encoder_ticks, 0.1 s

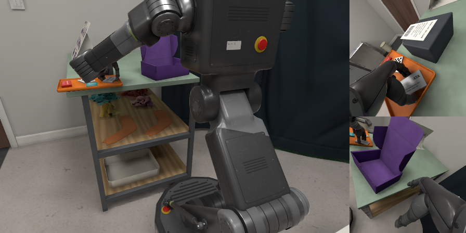R joints 94 52 -88 84 107 -58 -9, 555 -212 973, -14 16 -98, 76 65 0, 96, tips 15 -12 123, 24 104 125, 6 107 125, -10 40 66, -21 39 59. L joints 44 45 -43 104 21 -110 94, 491 353 838, 0 0 -100, -43 -90 -1, 56, tips 14 -9 124, 24 -77 125, 6 -82 125, -10 -40 66, -21 -39 59. Torso joints 268. Base. Camera -611 444 1148, 83 -35 -44, -38 -93 2
3118,2635,1048,3009,3266,1393,1950,96,15,-12,123,24,104,125,6,107,125,-10,40,66,-21,39,59,2551,2560,1558,3226,2287,798,3118,56,14,-9,124,24,-77,125,6,-82,125,-10,-40,66,-21,-39,59,268,0,0,2048

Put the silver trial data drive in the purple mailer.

3119,2635,1048,3008,3266,1392,1950,96,15,-11,123,24,106,124,7,107,125,-10,40,65,-21,39,59,2550,2560,1557,3225,2288,797,3117,37,15,-14,124,23,-72,125,6,-77,125,-10,-40,66,-21,-39,59,267,0,0,2048
